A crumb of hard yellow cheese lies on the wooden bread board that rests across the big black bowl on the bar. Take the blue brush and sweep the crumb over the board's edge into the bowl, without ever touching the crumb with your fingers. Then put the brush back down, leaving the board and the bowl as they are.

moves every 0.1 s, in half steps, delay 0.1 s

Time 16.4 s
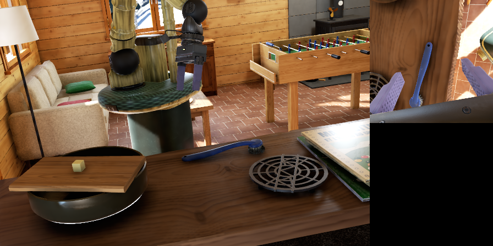C520 R493581539485595474455517588091e452486600

R505532476515516472500
R507532477516514470491
R504534478516514470500
R504534478515516472491
R507536477515516472500
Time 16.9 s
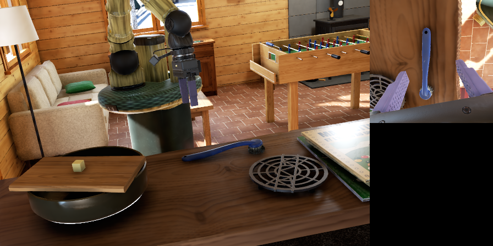C520 R494590533509599488473514595066e444491589

R509540478518516470490
R509546478518516470500
R509548478516516470492
R512554481515516472500
R515564484514514475500
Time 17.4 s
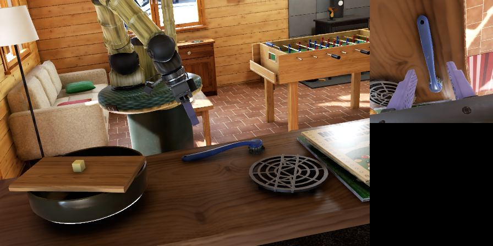C520 R497603526535594500491503599048e433503574

R515562489509510482500
R511552493
R507532498
R504512501
hold
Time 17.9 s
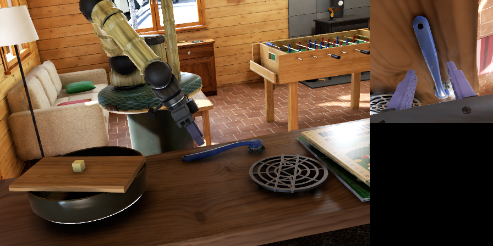C520 R499614524542591502495500600048e430512566

hold
R499500502
R502500501
R504502501
R506514502
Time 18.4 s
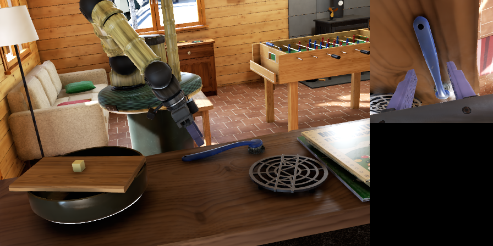C520 R500614525542591502495500600048e431512566

R508528501
R513540501
R515544501500498500500
R510538502
R504526500
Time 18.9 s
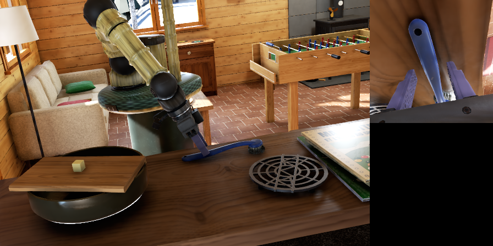C520 R503624525542591503494500600048e434519562

R502516501
R502510501
hold
hold
R499500502500500500460
